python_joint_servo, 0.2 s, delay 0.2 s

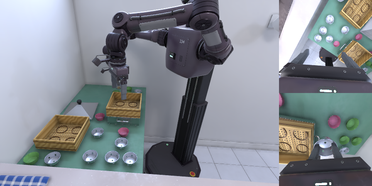R joints 97 67 -117 101 -79 9 138, 383 -361 178, -24 5 -97, -26 -96 2, 40. L joints 127 18 -127 80 -73 39 146, 560 135 396, 0 0 -100, 0 -100 0, 110. Torso joints 849. Base. Camera 764 715 715, -41 -78 -47, -89 46 3
right.servo_j([1.697, 1.164, -2.044, 1.755, -1.381, 0.152, 2.403])
right.gripper.move(0.040)
left.servo_j([2.224, 0.308, -2.215, 1.396, -1.279, 0.676, 2.554])
left.gripper.move(0.110)
torso.move(0.849)
base.move(0.000, 0.000, 0.000)

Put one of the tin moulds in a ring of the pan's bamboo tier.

right.servo_j([1.735, 0.924, -2.071, 1.764, -1.316, 0.237, 2.642])
right.gripper.move(0.042)
left.servo_j([2.226, 0.307, -2.214, 1.395, -1.280, 0.678, 2.554])
torso.move(0.848)
